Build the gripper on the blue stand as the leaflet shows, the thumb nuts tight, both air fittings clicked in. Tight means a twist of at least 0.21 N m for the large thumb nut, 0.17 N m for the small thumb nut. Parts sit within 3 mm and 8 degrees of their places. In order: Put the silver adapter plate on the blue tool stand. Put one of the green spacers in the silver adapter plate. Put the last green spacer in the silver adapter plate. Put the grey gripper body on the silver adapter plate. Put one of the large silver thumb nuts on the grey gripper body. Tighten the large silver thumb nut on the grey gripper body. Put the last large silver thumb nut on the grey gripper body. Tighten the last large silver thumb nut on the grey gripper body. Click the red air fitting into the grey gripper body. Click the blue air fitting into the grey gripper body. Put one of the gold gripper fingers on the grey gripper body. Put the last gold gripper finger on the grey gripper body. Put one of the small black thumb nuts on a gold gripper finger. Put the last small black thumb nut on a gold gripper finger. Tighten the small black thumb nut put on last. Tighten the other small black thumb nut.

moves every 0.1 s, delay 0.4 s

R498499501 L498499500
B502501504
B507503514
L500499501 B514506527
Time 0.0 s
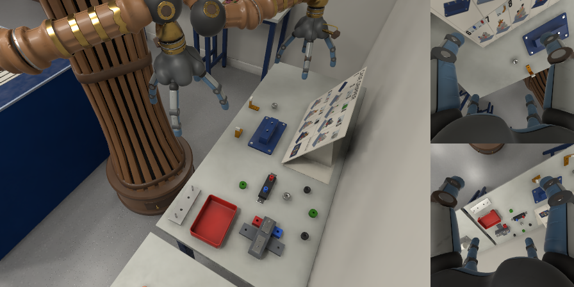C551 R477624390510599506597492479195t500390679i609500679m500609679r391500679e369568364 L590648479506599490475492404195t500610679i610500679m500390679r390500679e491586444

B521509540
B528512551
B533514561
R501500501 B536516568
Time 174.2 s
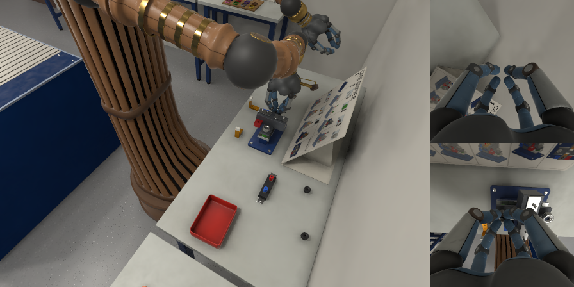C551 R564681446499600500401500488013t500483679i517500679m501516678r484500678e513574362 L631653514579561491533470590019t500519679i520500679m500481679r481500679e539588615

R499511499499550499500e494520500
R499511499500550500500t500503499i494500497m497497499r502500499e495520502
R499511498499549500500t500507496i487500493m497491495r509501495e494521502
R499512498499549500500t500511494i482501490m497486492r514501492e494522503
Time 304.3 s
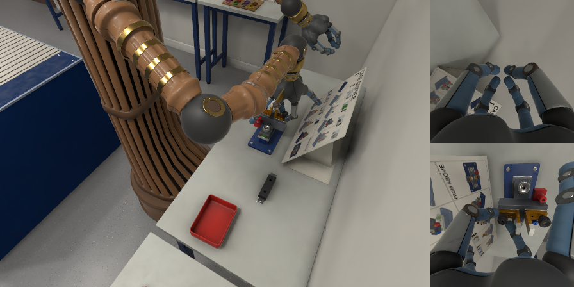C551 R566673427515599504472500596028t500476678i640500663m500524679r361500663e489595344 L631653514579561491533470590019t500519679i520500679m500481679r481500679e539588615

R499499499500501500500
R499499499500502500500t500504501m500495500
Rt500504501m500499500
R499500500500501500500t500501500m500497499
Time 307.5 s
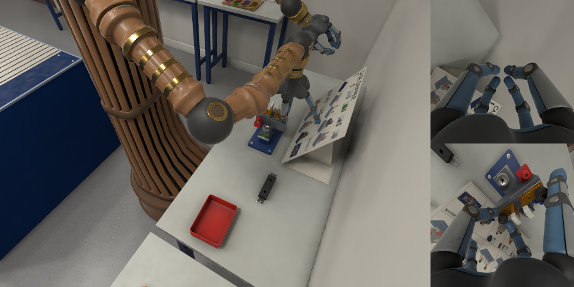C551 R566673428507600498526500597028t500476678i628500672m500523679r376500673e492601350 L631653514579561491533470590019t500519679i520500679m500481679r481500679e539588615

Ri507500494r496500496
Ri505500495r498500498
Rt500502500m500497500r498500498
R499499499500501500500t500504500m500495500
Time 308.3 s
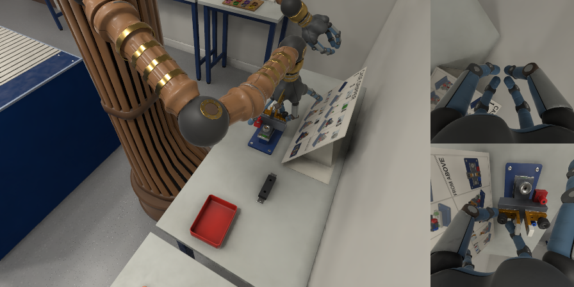C551 R566673428515599504472500596027t500476678i645500658m500523679r355500658e489597344 L631653514579561491533471590019t500519679i520500679m500481679r481500679e539588615

R498500499500504499500t500503498i499500501m500492496r501500501
R498500500500520499500t500506496i497500503m500485493r507500506
R498500501500537500500t500507494i493500506m500481491e504515513
R499499501500546500500t500508495i492500506r508500506
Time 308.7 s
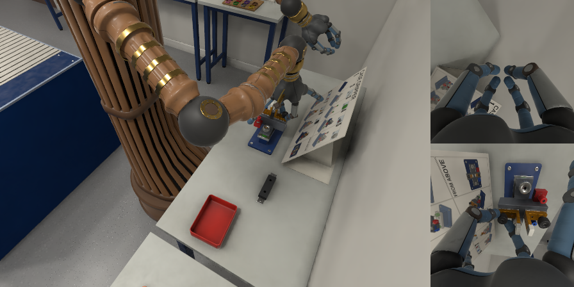C551 R566672428515599504474500596021t500481679i646500657m500521680r354500657e489597345 L631653514579561491533470590019t500519679i520500679m500481679r481500679e539588615

R499499501500548500500i492500506r508500506
R499499501500549500500t500509495i492500506m498485492r508500506e506521522
R499499501499550500500i492500505r508500505
R500499500499551500500t500510495i492500505r508500505
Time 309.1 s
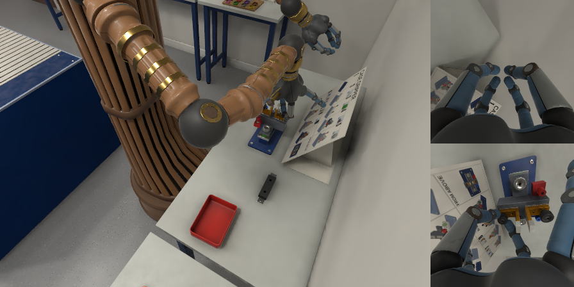C551 R566673428515599499512500599019t500481678i641500661m501519679r360500662e490603349 L631653514579561491533470590019t500519679i520500679m500481679r481500679e539588615

R500499501500550500500i492500505r508500505e506519525
R499499501500535500500i493500504r508500505
R499499500499514500500i493500504r509500505
Ri493500504m500486493
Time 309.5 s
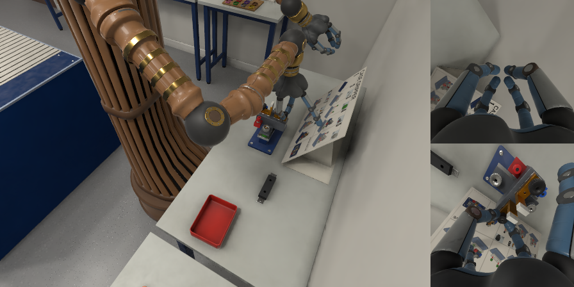C551 R566673428510599489577500564019t500480678i631500668m500518679r370500669e491613359 L631653514579561491533470590019t500519679i520500679m500481679r481500679e539588615

R498499499500500499500t500508496i494500503m500489495r505500502
R498499500500500499500t500505497i494500503m500494497r504500501
R499499500i499500501m500494497r500500499
Rt500504498i502500499m500494497r497500499
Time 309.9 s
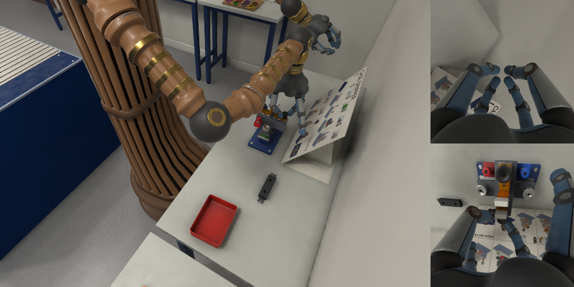C551 R566673428504599485596501528019t500480679i623500673m499518679r379500675e492616363 L631653514579561491533470590019t500519679i520500679m500481679r481500679e539588615

Rt500502499i502500499m500497499r498500499
R499499500500499500500t500501500i500500499m500501500r501500501e505491496
R499499499502487501500t500499500i499500500e506480486
R499499498506471503500m500502500
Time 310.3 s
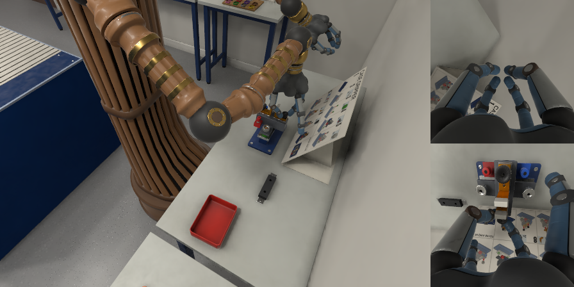C551 R566673428504599485596500528020t500480678i618500676m500519679r383500676e492616363 L631653514579561491533470590019t500519679i520500679m500481679r481500679e539588615

R498499497507461504500t500498499m500503500e497482481
R498499498505455503500t500497499m500504500
R498498498502451501500
R498499499501450500500t500499500i513500493m500503500r486500492e502479487
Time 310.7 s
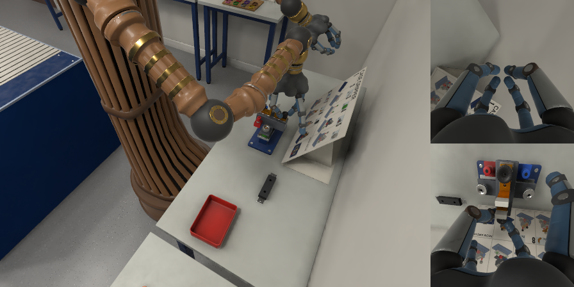C551 R566673428505599488591501541022t500478679i619500675m499520679r382500676e493611358 L631653514579561491533471590019t500519679i520500679m500481679r481500679e539588615

R498499499500451499500i518500490r481500489
R498499499500451495500i516500490r480500488
R497499498501453492500i515500489r484500489e489485480
R497499498501470494500i510500493r490500492
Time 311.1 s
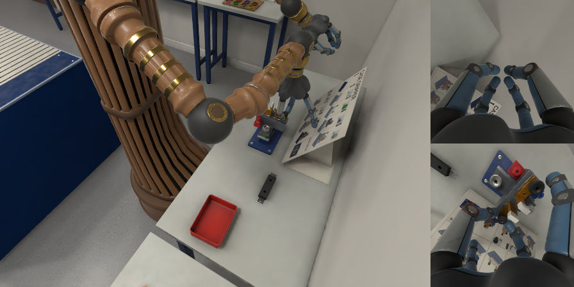C551 R566673428506600497544500590029t500475678i619500675m499523679r383500676e493602351 L631653514579561491533470590019t500519679i520500679m500481679r481500679e539588615

Ri506500496m501500500r494500494
Ri504500497r497500497
Rr497500497
Rt500502501m500497500r495500496
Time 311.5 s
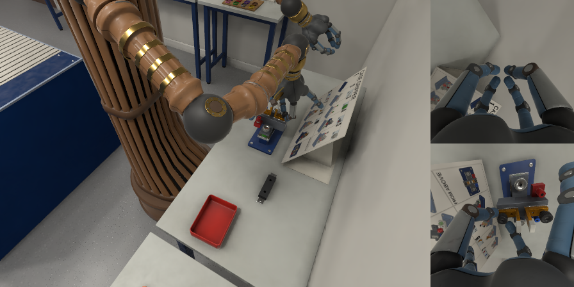C551 R566673428514599503475500597030t500476678i639500662m499525679r359500662e490595344 L631653514579561491533471590019t500519679i520500679m500481679r481500679e539588615

Rt500504501m500494500
R498499499501501499500
Rt500506500m500494500
R498500499500501500500t500502499m500497498
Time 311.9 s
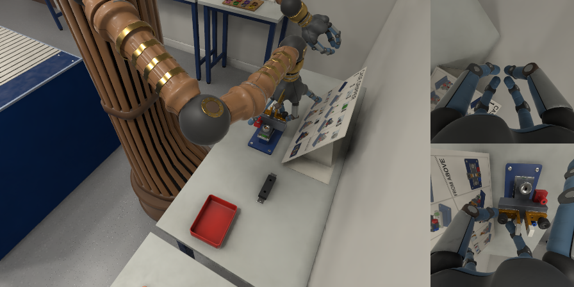C551 R566673428514599504472500596030t500476678i645500658m500525679r359500662e490596344 L631653514579561491533471590019t500519679i520500679m500481679r481500679e539588615

Rt500505497i497500502m500491495r500499500
R499500500500505500500t500508494i493500506m500486491r504500504
R499499500500521500500t500509494i492500506m500485491r508500507
R498499500500537500500t500509495i492500506m500485492r510500508
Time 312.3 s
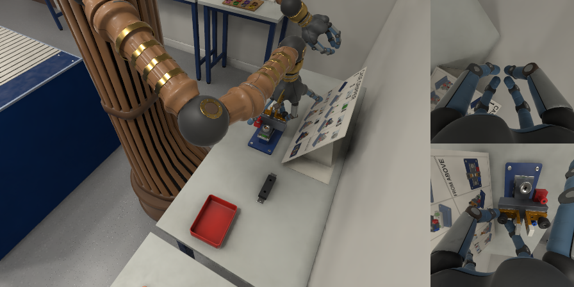C551 R566672428515599505473500596021t500480680i646500658m500520680r356500659e489596344 L631653514579561491533470590019t500519679i520500679m500481679r481500679e539588615

R498498501500545500500i492500506r508500506e505519517
R499498501499548500500i492500505r507500505
R499499501499549500500i492500505m499486493r505500504
R499499501499550500500i492500505r506500504e507520523
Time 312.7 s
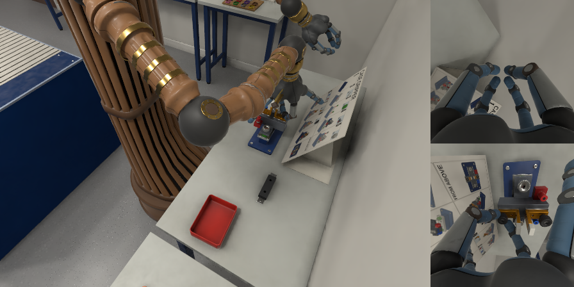C551 R566673428515599503487499599019t500481678i640500663m501519678r360500663e489598345 L631653514579561491533470590019t500519679i520500679m500481679r481500679e539588615

R500499501500551500500i492500505r503500502
R500499501500550500500i491500505m498486492r501500500
R499499500499535500500t500510495i492500504
R499499500499515499500i494500503m498487493
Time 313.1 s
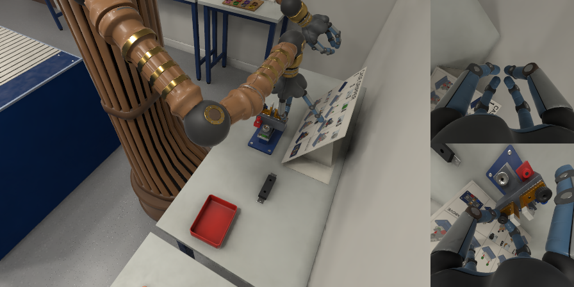C551 R566673428512599491563500578019t500481678i629500670m501519678r369500670e491610355 L631653514579561491533470590019t500519679i520500679m500481679r481500679e539588615

Ri495500502
hold
R498499500500499500500
hold
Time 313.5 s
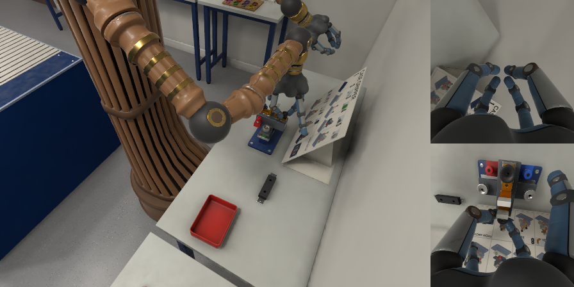C551 R566673428504599486595500530019t500480678i620500675m501518678r376500674e492616362 L631653514579561491533470590019t500519679i520500679m500481679r481500679e539588615

Rt500506497m499491496r496500498e504495499
R499498500500499500500t500501499m500498499r499500499e505491497
R499498500501493500500t500499500m500501500r499500500e504489494
R498499499505477502500t500499500m500501500r501500501
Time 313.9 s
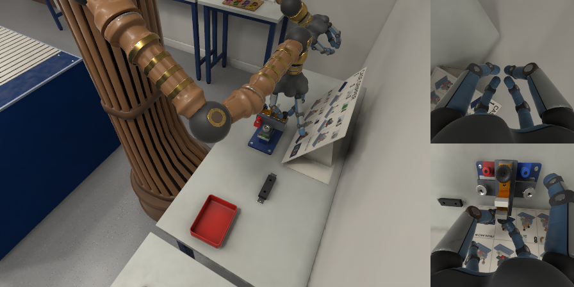C551 R566673428504599485596500528019t500481678i615500677m501519678r377500675e492616363 L631653514579561491533470590019t500519679i520500679m500481679r481500679e539588615

R498499498508462504500t500499500m500502500r504500503e496485482
R499499497506454504500t500498500m501503500r503500502
R499499498502451501500t500498500i506500497r496500498
R498499499501450500500i508500497m500502500r493500496e503478486
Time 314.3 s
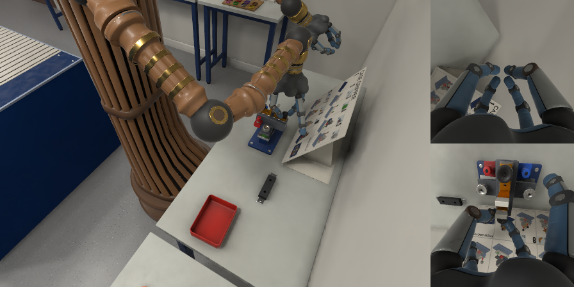C551 R566673428505599487593500537022t500479679i615500677m500520679r376500674e493612359 L631653514579561491533470590019t500519679i520500679m500481679r481500679e539588615

R498499499500450500500i514500493m499502500r487500491
R498499498500450496500i517500490
R497499498501451492500i516500489r486500490e489485480
R497499498501467493500t500499500i515500489r489500491
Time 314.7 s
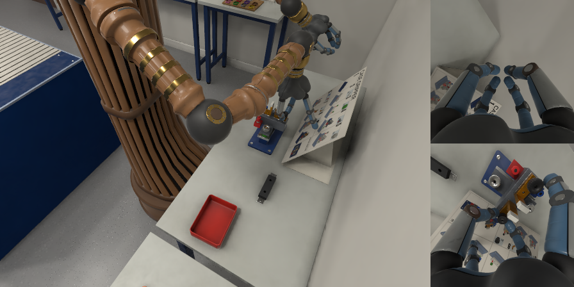C551 R566673428506600497547500588026t500477679i618500676m501522679r376500674e492604352 L631653514579561491533470590019t500519679i520500679m500481679r481500679e539588615

R497498498501487496500i510500492r490500492
R498499500501498499500i507500494
hold
Rt500502500m500498500r499500499
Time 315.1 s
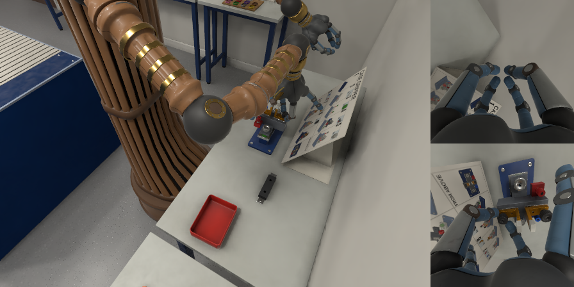C551 R566673428514599503477500597028t500476679i636500665m500524679r362500665e489597345 L631653514579561491533471590019t500519679i520500679m500481679r481500679e539588615

R499499500t500505500i501500499m500495500
R499499500500501500500t500505500
Rt500505500m500495500
R498499499500502500500t500502499m500497499
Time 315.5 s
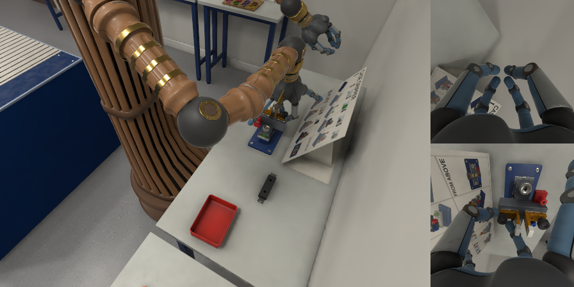C551 R566673428515599505472500596029t500476679i645500658m500524679r355500658e489597344 L631653514579561491533470590019t500519679i520500679m500481679r481500679e539588615

Rt500505497i497500503m500492495r501500500
R499500500500502500500t500508495i493500506m500486492r504500504
R499500500500515500500t500510494i492500506m500485491r508500506
R498499500500531500500i492500506r508500506
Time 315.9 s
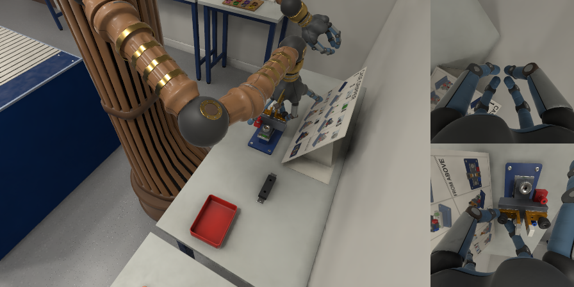C551 R566673428515599504473500596021t500480680i646500657m500521680r356500660e489597345 L631653514579561491533470590019t500519679i520500679m500481679r481500679e539588615

R498499501500539500500t500509495i492500506r508500506e504515513
R498499501500539500500i492500505m497486493r508500505
R498499500499526499500i492500505r507500505
R498499500499510499500i492500505
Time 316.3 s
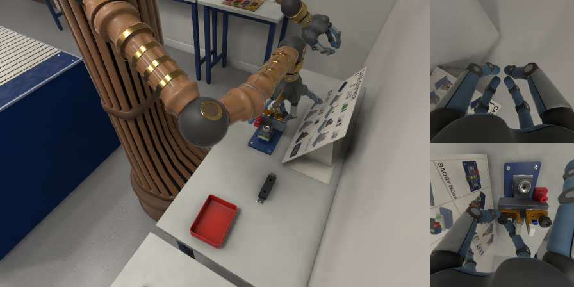C551 R566673428515599502490500599018t500481678i639500663m501519678r363500665e489601347 L631653514579561491533470590019t500519679i520500679m500481679r481500679e539588615

R498499500500502500500t500508496i492500505m496488494r505500503
Rt500506497i492500505m495490495r500500499
Ri493500503m496491495r498500499
R499499500501499504500t500503499i500500499m499496498r497500498
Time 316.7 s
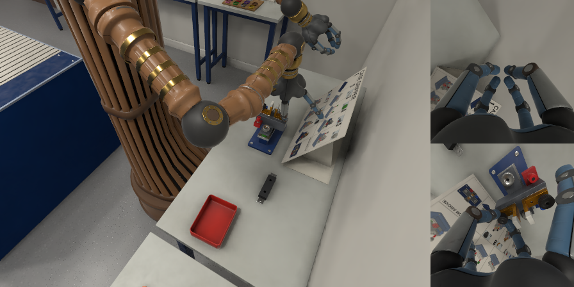C551 R566673428515599495535500594018t500481678i629500669m503519678r371500671e490605350 L631653514579561491533470590019t500519679i520500679m500481679r481500679e539588615

R500498499503498508500t500500499i505500497m501500500r500500501
R500499499502485507500t500499500m501501500
R499499499501469502500t500499500m501502500r499500499
R498499499500460496500t500498500m501502500e497485487
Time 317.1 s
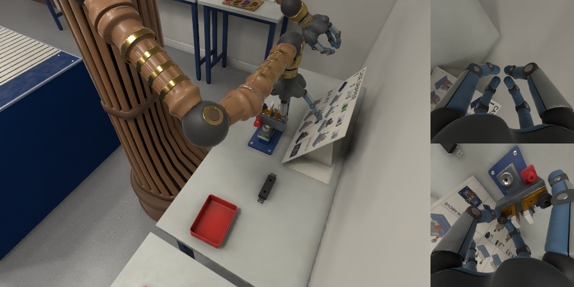C551 R566673428514599495535500594019t500481678i620500675m501519678r371500671e490605351 L631653514579561491533470590019t500519679i520500679m500481679r481500679e539588615

R497499498501459491500
R497499498501473493500
R497499498501490497500t500499500i509500495m499502500r492500495
Rt500499500i511500493r490500493
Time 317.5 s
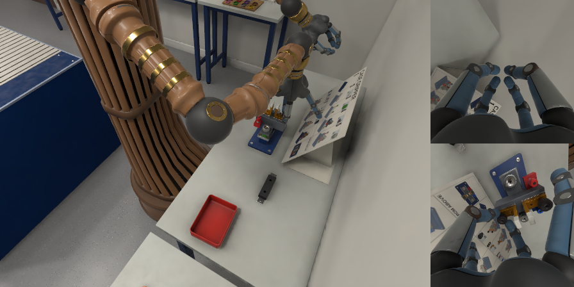C551 R566673428508600500505500600023t500479679i626500672m502521679r374500672e491600349 L631653514579561491533470590019t500519679i520500679m500481679r481500679e539588615

Rt500499500i513500492m498502500r488500491
Rt500501500i513500490m498499500r488500490
R499499500t500504500m498495500
hold
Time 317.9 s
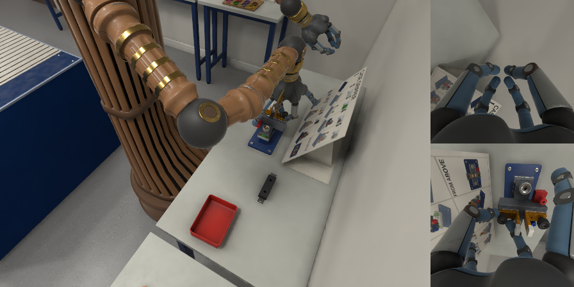C551 R566673428515599505472500596026t500477679i631500669m502523679r369500669e488599345 L631653514579561491533470590019t500519679i520500679m500481679r481500679e539588615

R499499499500501500500t500504500m500495500
Rt500503499m500495498
R499499500500501500500t500515491i496500503m500477486r501500501
R499500500500503500500t500525482i492500506m500462471r505500504
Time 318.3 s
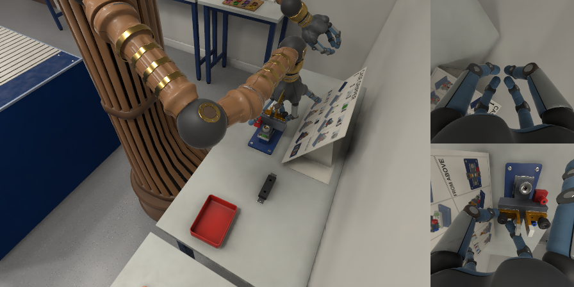C551 R566673428515599505472500596023t500479679i644500659m500521679r357500660e488599345 L631653514579561491533470590019t500519679i520500679m500481679r481500679e539588615

R499499500500516499500t500530478i492500506m500457465r509500507
R499498500500533499500i492500506r509500507e504512511
R500498500500542500500i492500506m498457466r508500506
R500499500500543500500t500528480i492500505m494458466r508500505
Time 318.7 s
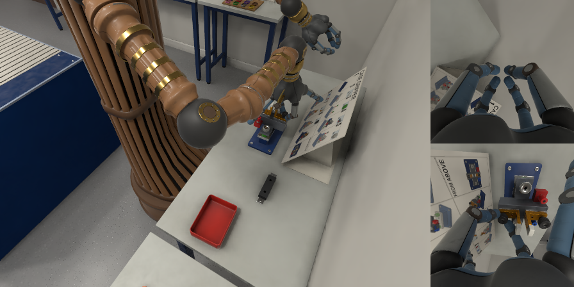C551 R566673428515599504474500597018t500482678i643500660m500519678r356500659e488599345 L631653514579561491533470590019t500519679i520500679m500481679r481500679e539588615

R499499500499529500500i492500505m490458467r508500505
R498499500499512500500i492500505m488459467r508500505
Rt501529480i492500505m487459467r508500505
Rt501529479i491500505r508500504
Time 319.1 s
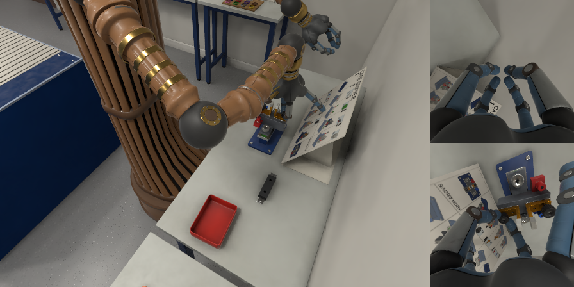C551 R567673428515599497523499597015t500483677i633500667m508517677r366500667e489607351 L631653514579561491533470590019t500519679i520500679m500481679r481500679e539588615

Rt501529479i492500504m487459467
Rt501529479i494500503m487459467r504500502
Rt501529479i496500502r504500502
R499498500t502529480r504500502
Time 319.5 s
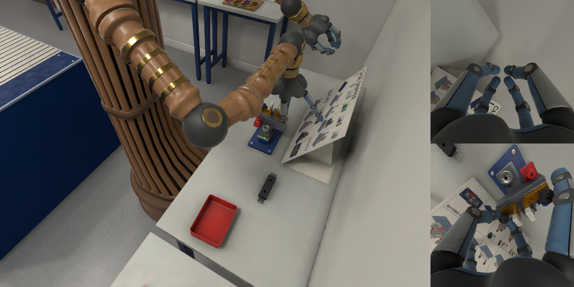C551 R567673428514599494541500591015t500483677i624500673m507517677r376500674e489608352 L631653514579561491533470590019t500519679i520500679m500481679r481500679e539588615

Rt502529479m488459467
Rt502529479
R499498500t502529479m488459467
Rt502529479
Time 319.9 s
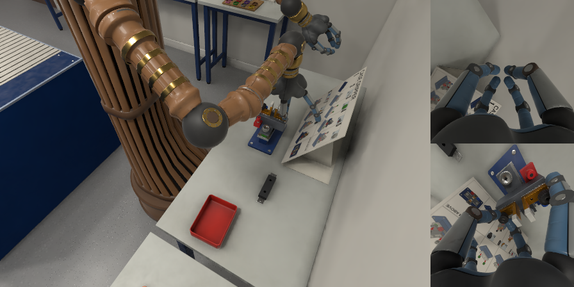C551 R567673428514599494540500592015t500482677i618500676m505517677r381500676e489608352 L631653514579561491533470590019t500519679i520500679m500481679r481500679e539588615

R499498500501505500500t502529479m488459467
R500498500502518502500t502530479e504505508
R500498500502524503500t503530479
R500498500501515502500t503529479
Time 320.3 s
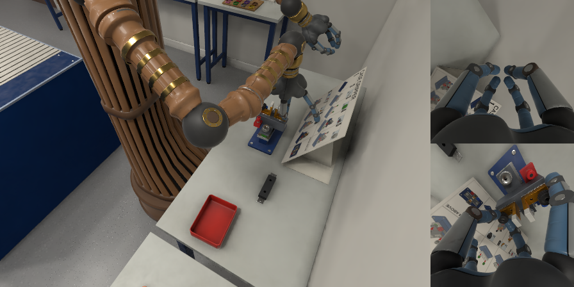C551 R567673428514599494540500592016t500482677i618500676m504517677r384500677e490608352 L631653514579561491533470590019t500519679i520500679m500481679r481500679e539588615

Rt503529479
Rt503530479
Rt503530479m489459467
R499498500500506500500t503530479
